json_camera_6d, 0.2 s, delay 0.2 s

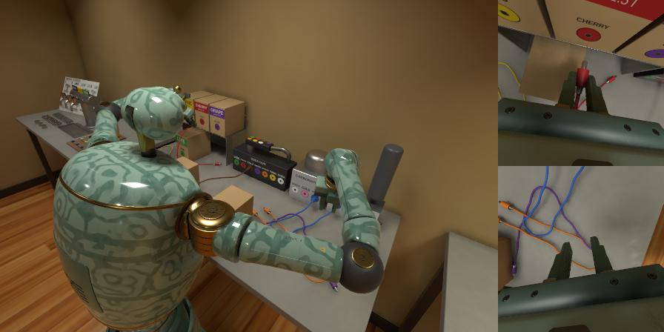R 265 139 824, 3 71 70, 96 18 -22, 30. L -308 -227 1341, 28 51 81, 80 34 -49, 17. Base. Camera 732, 4 -86 -51
{"right": {"position": [0.265, 0.139, 0.824], "rotation": [0.283, -0.682, 0.674, 0.958, 0.177, -0.224], "gripper": 0.030}, "left": {"position": [-0.308, -0.227, 1.341], "rotation": [0.526, -0.789, 0.316, 0.802, 0.336, -0.494], "gripper": 0.017}, "base": [0.000, 0.000, 0.000]}

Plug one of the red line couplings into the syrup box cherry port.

{"right": {"position": [0.265, 0.139, 0.824], "rotation": [0.283, -0.682, 0.674, 0.958, 0.177, -0.224], "gripper": 0.030}, "left": {"position": [-0.304, -0.228, 1.347], "rotation": [0.525, -0.793, 0.310, 0.802, 0.339, -0.492], "gripper": 0.000}, "base": [0.000, 0.000, 0.000]}
